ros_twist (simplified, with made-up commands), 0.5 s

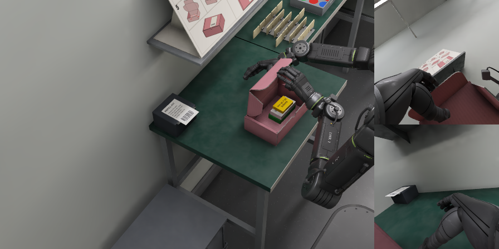R 617 -88 862, 3 82 -57, 100 -1 4, 81, tips 13 -11 103, 18 89 104, 3 90 105, -11 90 102, -23 87 86. L 472 -29 1007, 92 -16 -35, -35 6 -94, 53, tips 13 -7 104, 18 -72 105, 3 -72 105, -10 -73 102, -22 -73 92. Base. Camera -74 1103 2234, 43 -49 -76, -80 -60 -8

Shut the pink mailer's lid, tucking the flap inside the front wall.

right_twist: {linear: {x: 0.000, y: 0.000, z: 0.000}, angular: {x: 0.00, y: 0.00, z: 0.00}}
right_gripper: {position: 0.081}
right_thumb: {thumb_x: 0.000, thumb_y: 0.000, thumb_z: 0.000}
right_index: {index_x: 0.000, index_y: 0.000, index_z: 0.000}
right_middle: {middle_x: 0.000, middle_y: 0.000, middle_z: 0.000}
right_ring: {ring_x: 0.000, ring_y: 0.000, ring_z: 0.000}
right_little: {little_x: 0.000, little_y: 0.000, little_z: 0.000}
left_twist: {linear: {x: 0.038, y: -0.039, z: 0.121}, angular: {x: 0.18, y: 0.93, z: -0.17}}
left_gripper: {position: 0.053}
left_thumb: {thumb_x: 0.000, thumb_y: 0.000, thumb_z: 0.000}
left_index: {index_x: 0.000, index_y: 0.000, index_z: 0.000}
left_middle: {middle_x: 0.000, middle_y: 0.000, middle_z: 0.000}
left_ring: {ring_x: 0.000, ring_y: 0.000, ring_z: 0.000}
left_little: {little_x: -0.001, little_y: 0.003, little_z: 0.000}
cmd_vel: {linear: {x: 0.000, y: 0.000}, angular: {z: 0.000}}
